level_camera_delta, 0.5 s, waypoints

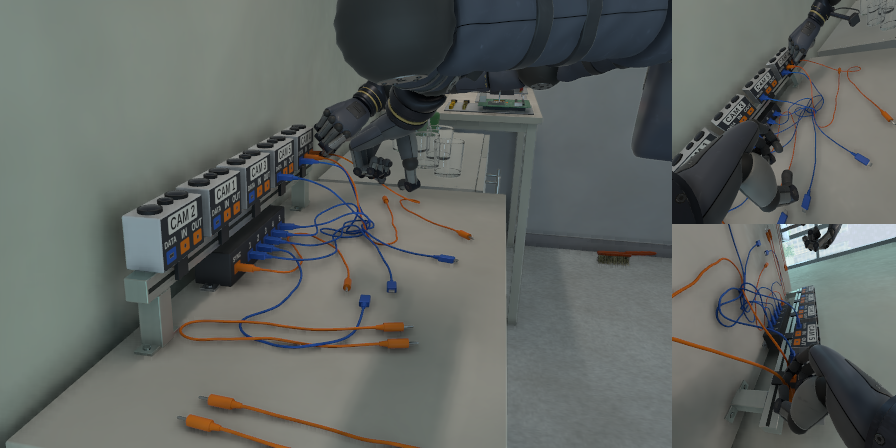R -27 289 1325, -64 76 7, -25 -12 -96, 0, tips 18 38 105, 19 53 107, 7 45 62, -10 43 56, -21 42 51. L 85 252 947, 12 99 12, 66 2 -75, 16, tips 17 -25 107, 17 -69 108, 6 -44 74, -10 -40 66, -21 -39 60. Base. Camera 397, 0 31 95, 100 -1 0

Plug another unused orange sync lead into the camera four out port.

R501499501500501501501t500506498i501494497m500500500r500500500l500500500 L499501500500500500500t500500500i500501500m500500500l500500500 B500500501
